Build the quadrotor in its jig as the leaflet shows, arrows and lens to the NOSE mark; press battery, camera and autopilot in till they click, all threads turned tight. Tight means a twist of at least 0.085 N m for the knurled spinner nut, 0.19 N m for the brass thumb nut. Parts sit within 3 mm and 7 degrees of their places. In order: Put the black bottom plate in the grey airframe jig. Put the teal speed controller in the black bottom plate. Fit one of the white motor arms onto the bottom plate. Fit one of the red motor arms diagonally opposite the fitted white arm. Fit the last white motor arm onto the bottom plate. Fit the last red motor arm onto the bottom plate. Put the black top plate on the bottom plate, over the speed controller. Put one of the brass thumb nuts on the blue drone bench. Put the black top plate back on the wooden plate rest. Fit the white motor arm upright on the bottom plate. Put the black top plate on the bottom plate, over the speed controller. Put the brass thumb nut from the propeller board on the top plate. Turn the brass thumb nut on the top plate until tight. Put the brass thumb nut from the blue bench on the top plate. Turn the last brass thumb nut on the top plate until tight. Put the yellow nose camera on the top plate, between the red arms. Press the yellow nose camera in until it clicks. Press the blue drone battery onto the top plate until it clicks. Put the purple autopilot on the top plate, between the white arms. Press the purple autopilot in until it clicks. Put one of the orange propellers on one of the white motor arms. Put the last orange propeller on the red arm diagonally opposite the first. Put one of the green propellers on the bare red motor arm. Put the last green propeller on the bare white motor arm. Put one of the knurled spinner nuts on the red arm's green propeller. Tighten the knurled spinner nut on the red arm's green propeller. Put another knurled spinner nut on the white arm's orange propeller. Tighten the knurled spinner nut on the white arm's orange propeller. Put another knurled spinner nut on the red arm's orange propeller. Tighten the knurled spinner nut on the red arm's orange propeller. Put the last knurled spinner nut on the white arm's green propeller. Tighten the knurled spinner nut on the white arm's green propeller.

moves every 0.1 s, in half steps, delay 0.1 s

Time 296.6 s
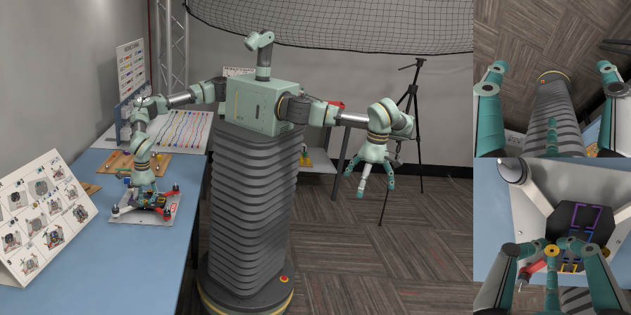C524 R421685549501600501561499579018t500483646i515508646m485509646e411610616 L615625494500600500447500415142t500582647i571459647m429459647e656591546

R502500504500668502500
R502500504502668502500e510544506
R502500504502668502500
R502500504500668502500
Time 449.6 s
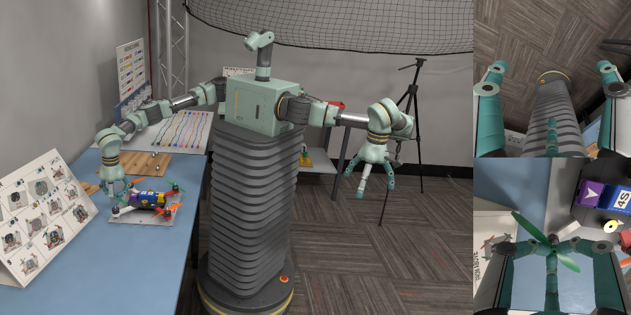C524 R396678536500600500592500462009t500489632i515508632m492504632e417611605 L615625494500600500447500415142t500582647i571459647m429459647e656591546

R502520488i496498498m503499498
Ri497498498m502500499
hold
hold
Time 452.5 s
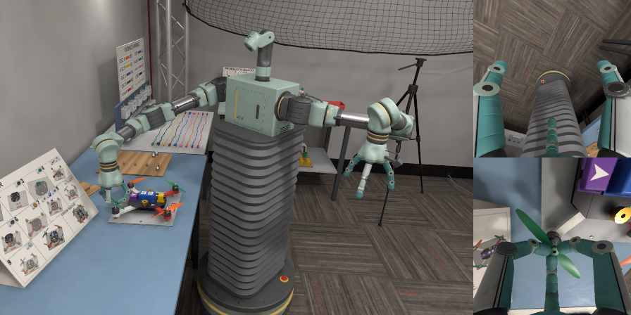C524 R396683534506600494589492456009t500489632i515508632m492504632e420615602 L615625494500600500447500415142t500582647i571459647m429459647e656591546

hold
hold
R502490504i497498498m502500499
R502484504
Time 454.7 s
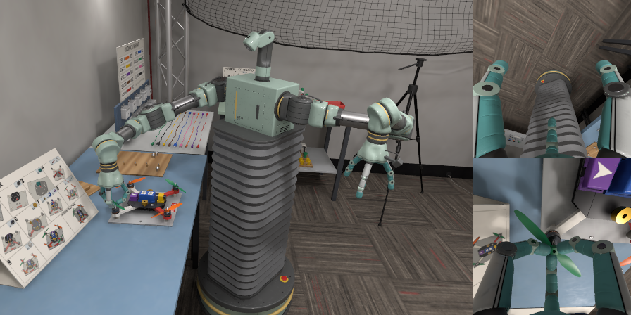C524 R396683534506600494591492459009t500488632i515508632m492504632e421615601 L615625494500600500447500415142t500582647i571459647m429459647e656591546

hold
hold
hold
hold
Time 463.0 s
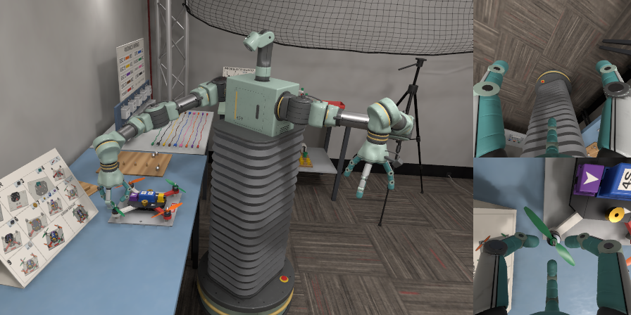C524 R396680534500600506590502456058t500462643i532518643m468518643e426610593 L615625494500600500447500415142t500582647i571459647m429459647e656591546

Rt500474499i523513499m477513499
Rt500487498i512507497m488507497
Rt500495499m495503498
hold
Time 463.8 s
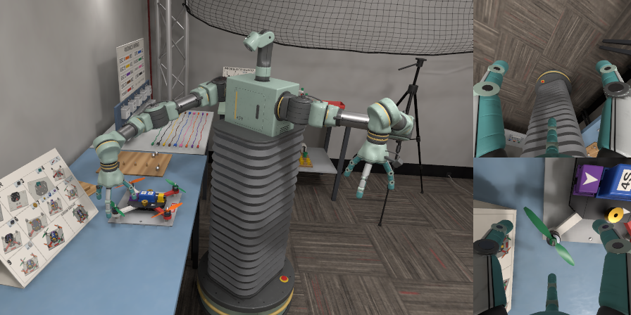C524 R396679534500600506590502456132t500427647i565537647m436537647e426610594 L615625494500600500447500415142t500582647i571459647m429459647e656591546

R505472570498466498500t500505499i491495499m509495499
R507476596498454496500t500505500i490495500m509494500
R507480614498444496500t500506500i489494500m510494500
R509484628498438496500t500507500i489494500m511494500
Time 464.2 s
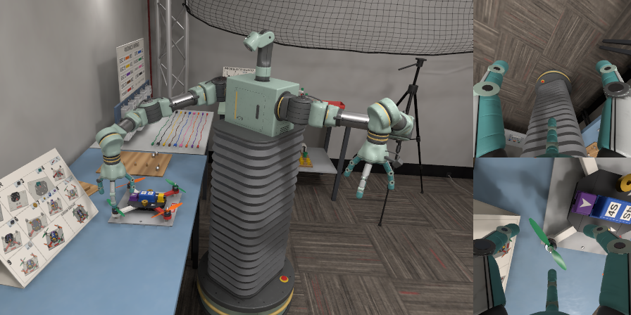C524 R396675545500600506596502473106t500436647i551530646m448530647e412609613 L615625494500600500447500415142t500582647i571459647m429459647e656591546

R510488632500434494500t500508500i490494500m510494500
R510490636500434494500t500508500i490494500m510494500
R510494636500432494500t500508500i490494500m510494500
R508494636498432496500t500508500i490494500m510494500
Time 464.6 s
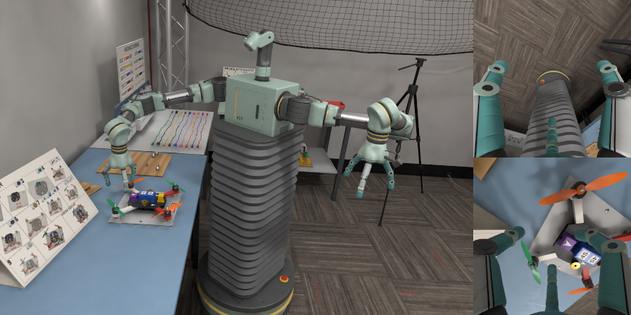C524 R398673565500600505600500508081t500446647i539523647m461523647e403607634 L615625494500600500447500415142t500582647i571459647m429459647e656591546

R508496634498432496500t500508500i490494500m511494500
R508498636498432496500t500512500i490494500m511494500
R508500634500432496500t500512500i490494500m511494500
R508500636500432496500t500512500i496497500m505497500
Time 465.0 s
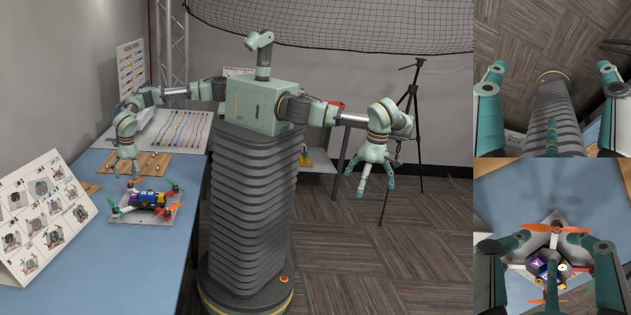C524 R399673585500600504590499543054t500458647i527516647m473516647e400604656 L615625494500600500447500415142t500582647i571459647m429459647e656591546

R508500634500432496500t500512500i496497500m505497500
R508500634498434496500t500512500i496498500
R508502634498434496500t500502499i495497499m505497499
R508504636498434498500t500502500i498499500m501499500
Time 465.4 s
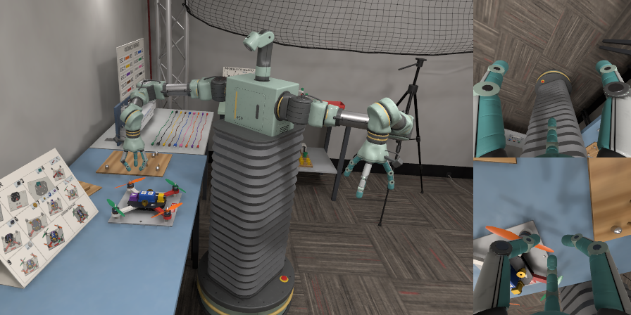C524 R400673603500600504572498570037t500471647i522513647m479512647e401602671 L615625494500600500447500415142t500582647i571459647m429459647e656591546

R508504636498432498500t500502499i498499499m502499499
R508506634498432498500t500507499i495497498m505497498
R508506634500432498500t500501500i500501500m499500500
R510508632500432498500t500502499i497498499m503499499
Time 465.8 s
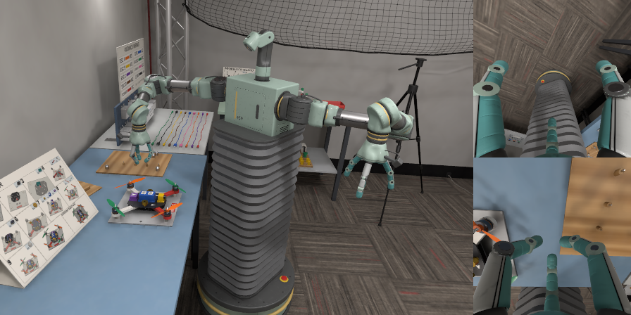C524 R401674624500600502542498591029t500475646i519511646m482510646e407599691 L615625494500600500447500415142t500582647i571459647m429459647e656591546

R510508634500432498500t500500501i503502501m497502501
R508508632498432498500
R508508634498432498500
R508510634498432498500
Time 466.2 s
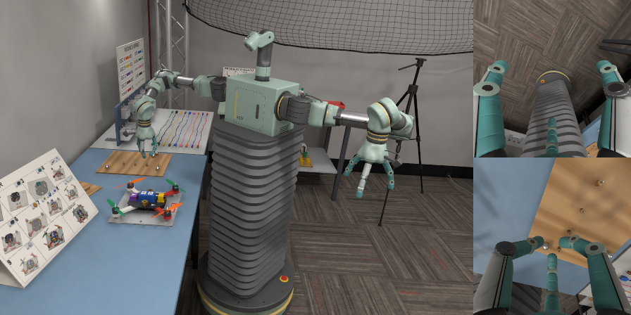C524 R402676647500600502503498600030t500476647i520511646m481511646e420594713 L614625494500600500447500415142t500582647i571459647m429459647e656591545

R508512634498432500500
R508514632498432500500
R509516630498434500500e581466571
R509518628498434500500
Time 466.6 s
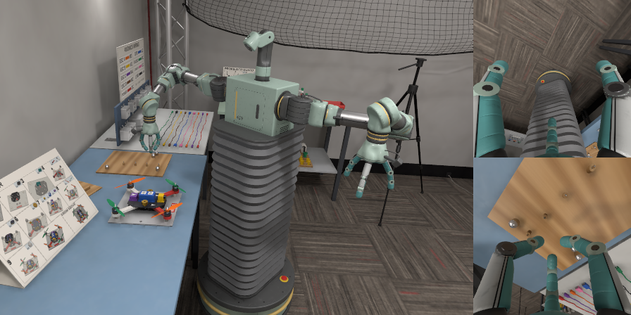C524 R403678667500600501467499594031t500476647i520512646m480512646e432588725 L614625494500600500447500415142t500582647i571459647m429459647e656591545

R509522620500440500500
R507524604500446500500
R507526582500458500500
R503528556500472500500
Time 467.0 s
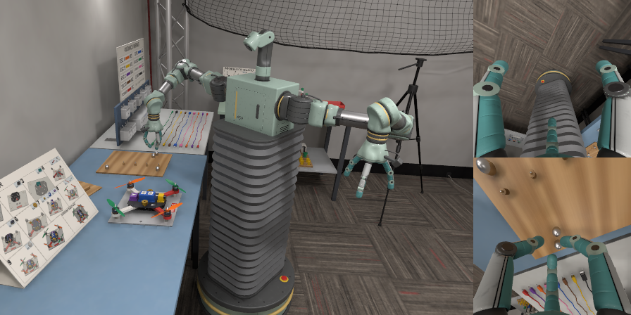C524 R404681684500600500441500581031t500476647i520512646m480512646e440585731 L614625494500600500447500415142t500582647i571459647m429459647e656591545

R502528534500484500500
R500522514
R502514506
hold
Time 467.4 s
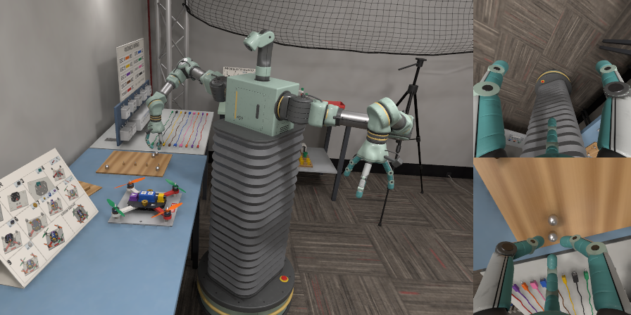C524 R405686691500600500432500573031t500476647i520512646m480512646e441584732 L614625494500600500447500415142t500582647i571459647m429459647e656591545

hold
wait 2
R500498500
R500504500
R498516498
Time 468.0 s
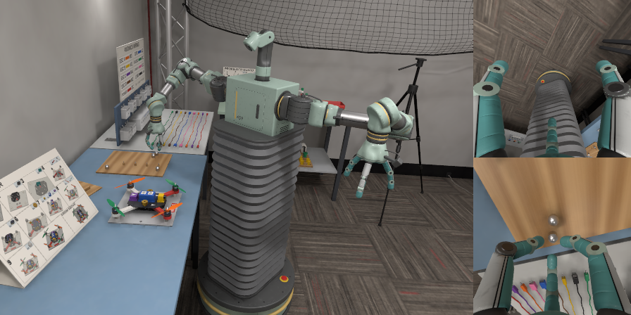C524 R405687691500600500431500573031t500476647i520512646m480512646e441584732 L614625494500600500447500415142t500582647i571459647m429459647e656591545

R498528500
R498538500e482520490
R500538500
R500530500
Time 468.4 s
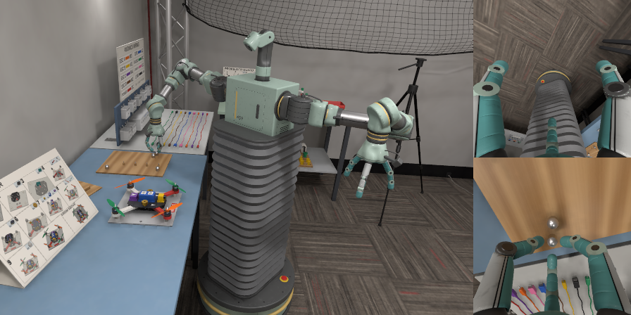C524 R404691691500600500431500573031t500476647i520512646m480512646e438586730 L614625494500600500447500415142t500582647i571459647m429459647e656591545

hold
hold
hold
hold
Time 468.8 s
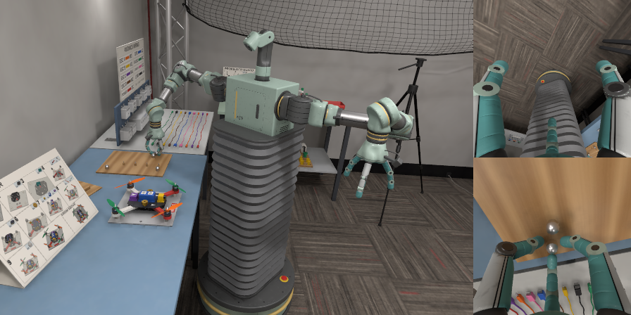C524 R404694690500600500431500573031t500476647i520512646m480512646e437587730 L614625494500600500447500415142t500582647i571459647m429459647e656591545

Rt500505500i497498500m504498500
hold
Rt500505500i497498500m504498500
Rt500505500i496498500m504498500
R502500502t500505500m504498500
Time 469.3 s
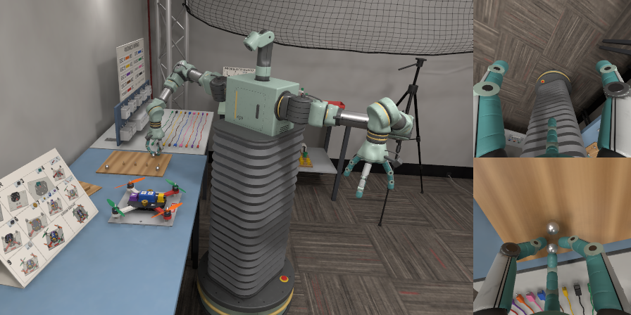C524 R404694690500600500431500573021t500483647i517510646m484509646e437587730 L614625494500600500447500415142t500582647i571459647m429459647e656591545

Rt500505500i496498500m504497500
Rt500501500i496498500m500499500
Rt500503498i497498498m503498498
Rt500506497i493496496m507495496
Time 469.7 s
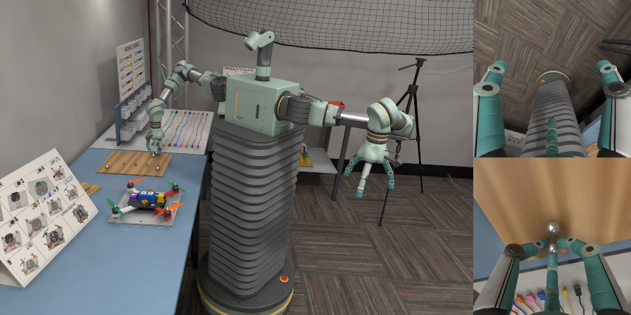C524 R404694690500600500431500573017t500485647i515509647m486508647e437587730 L614625494500600500447500415142t500582647i571459647m429459647e656591545

Rt500507497m509495496
Rm508496496
hold
hold
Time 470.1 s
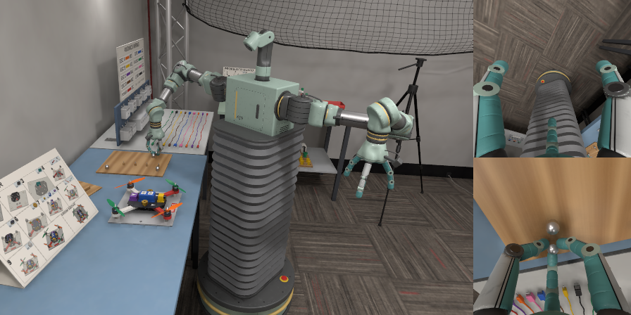C524 R404694691500600500431500573015t500486646i514508646m487508646e437587730 L614625494500600500447500415142t500582647i571459647m429459647e656591545

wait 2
R500498500
R500498498
R500498496t500506497i493496497m508495496
hold
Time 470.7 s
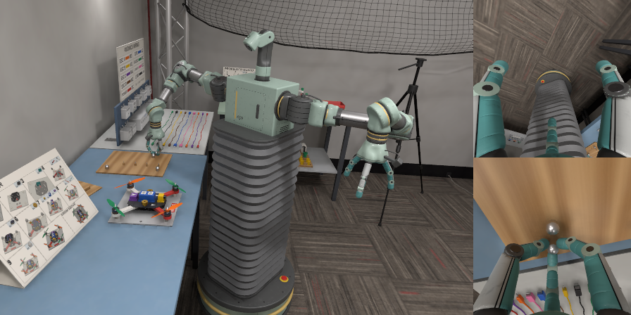C524 R404694690500600500431500573015t500486646i514508646m487508646e437587729 L614625494500600500447500415142t500582647i571459647m429459647e656591545

Ri492496496
Rm509494495
hold
Rt500507497
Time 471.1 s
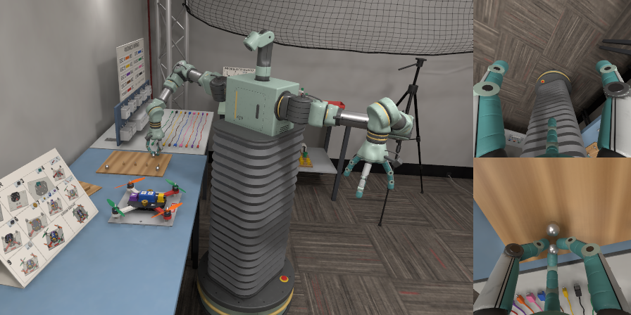C524 R404694690500600500431500573015t500486646i514508646m487508646e437587729 L614625494500600500447500415142t500582647i571459647m429459647e656591545

R500494502i492495496
R502484500i491495496m510494495
R502470496498496500500
R508458482498488500500t500508496
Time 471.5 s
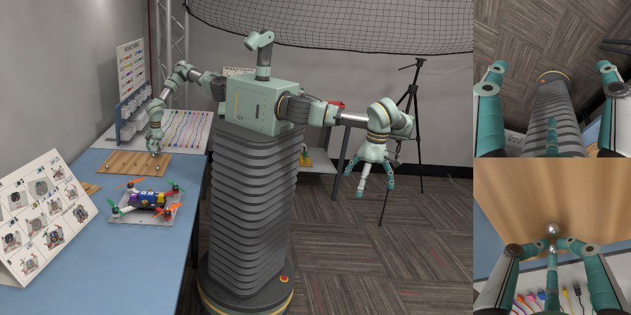C524 R404693690500600500431500573015t500486646i514508646m487508646e437587729 L614625494500600500447500415142t500582647i571459647m429459647e656591545

R518452462500476500500i491495495
R531448430500460500500
R541448402500444500500
R549452377500430500500e458514470
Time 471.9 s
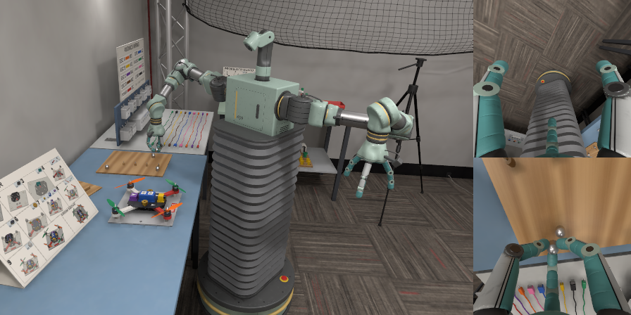C524 R408685681500600500420500560014t500486646i514508646m487508646e437585729 L614624494500600500447500415142t500582647i571459647m429459647e656591545

R556456363500422500500
R558460357500418500500
R560462355500416500500
R562466355500416500500
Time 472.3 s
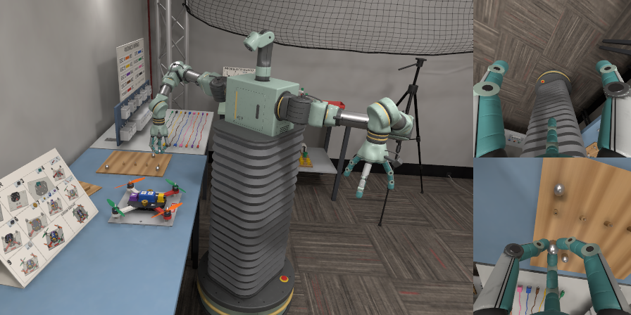C524 R415680662500600500404500527014t500486646i514508646m487508646e431588724 L614625494500600500447500415142t500582647i571459647m429459647e656591545

R562470353500416500500
R562474353498414500500
R562474351498414500500e410558351
R562476351498414498500e416548333
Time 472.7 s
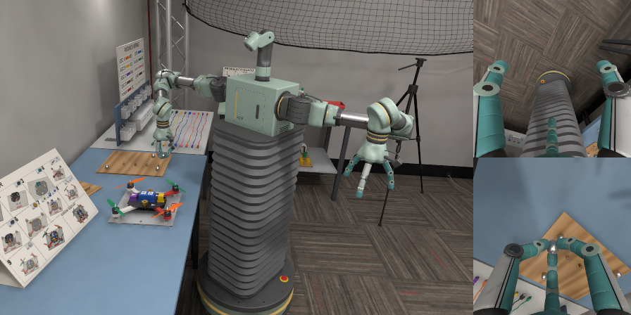C524 R426675636500600500403500475014t500486646i514508646m487508646e413599703 L614625494500600500447500415142t500582647i571459647m429459647e656591545

R562478351500414500500e424542317
R562482351500414500500e438534305
R562484351500414500500e454524299
R562488351500414500500
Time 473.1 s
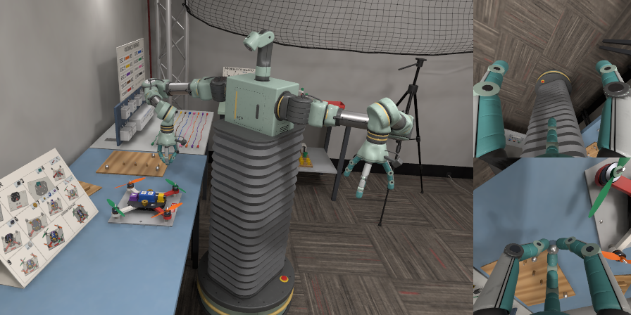C524 R435672613500600500424500434014t500486646i514508646m487508646e402604674 L614625494500600500447500415142t500582647i571459647m429459647e656591545

R562492355500416500500
R556500369498424500500
R549508387498434500500
R535518418498452500500
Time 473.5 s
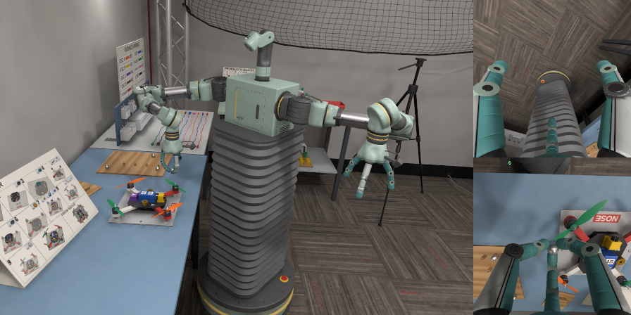C524 R444672591500600500458500409014t500486646i514508646m487508646e401605646 L615625494500600500447500415142t500582647i571459647m429459647e656591546

R523526448498468500500i491496495m511494494
R510524476
R504518490
hold
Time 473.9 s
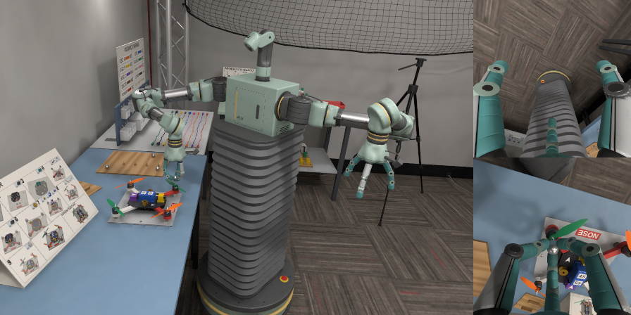C524 R447676584500600500472500404014t500487646i514508645m487508646e403607638 L615625494500600500447500415142t500582647i571459647m429459647e656591546

hold
hold
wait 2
R500498504500498500500
hold
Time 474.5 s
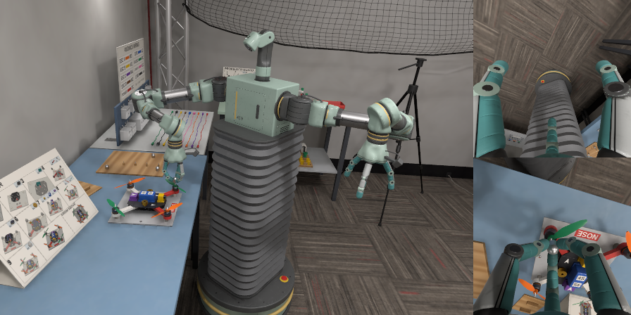C524 R447676584500600500472500404014t500487646i514508645m487508646e403607638 L615625494500600500447500415142t500582647i571459647m429459647e656591546

R500498506
R500500508500500500500
R500502508
R500502508
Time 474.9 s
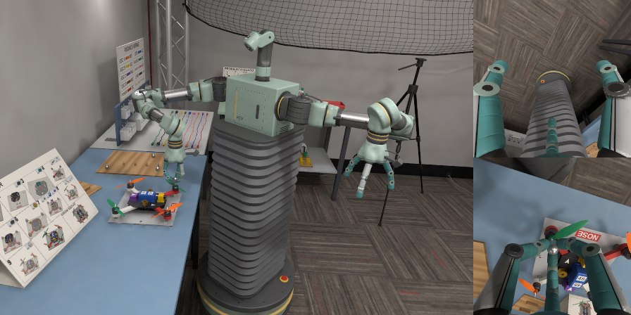C524 R447676584500600500472500404014t500487646i514508645m487508646e403607638 L615625494500600500447500415142t500582647i571459647m429459647e656591546

R500504508
R500506506
R500510504
R500512502
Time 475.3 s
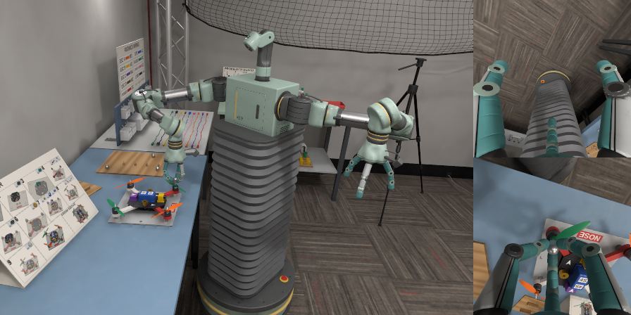C524 R447678585500600500472500404014t500487646i514508645m487508646e403608638 L615625494500600500447500415142t500582647i571459647m429459647e656591546

R500512502
R500512502
R500510502
hold
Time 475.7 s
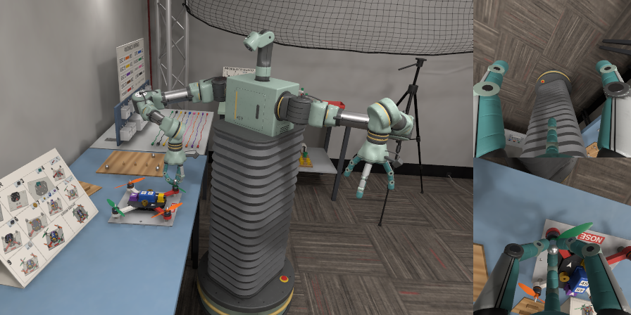C524 R447680585500600500472500404014t500487646i514508645m487508646e403609638 L615625494500600500447500415142t500582647i571459647m429459647e656591546

hold
R500500504500508500500
R500500504500550500500
R502498502500598500500
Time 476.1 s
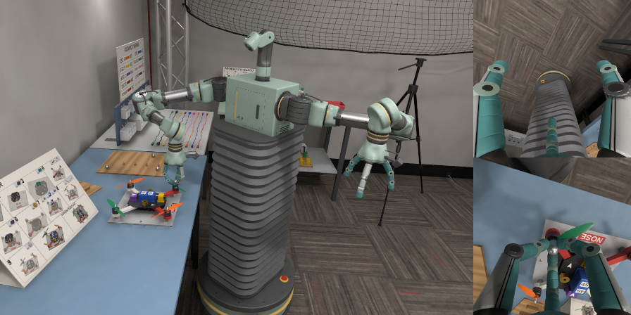C524 R447680585500600500467500405014t500487646i514508645m487509646e403610638 L615625494500600500447500415142t500582647i571459647m429459647e656591546

R502498502500640500500e510552512
R502500502500660500500
R502500502500666500500
R502500500498668500500
